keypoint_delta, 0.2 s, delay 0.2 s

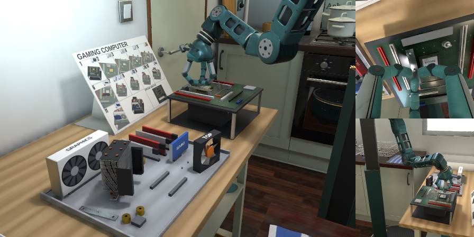R 82 351 1085, 1 100 0, 97 -1 24, 13, tips 0 -15 136, 13 8 137, -13 7 136. Base. Camera 488, 0 41 91, 100 0 0

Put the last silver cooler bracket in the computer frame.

R500482500496500499504500501t500500500i500500500m500500500 B500500500
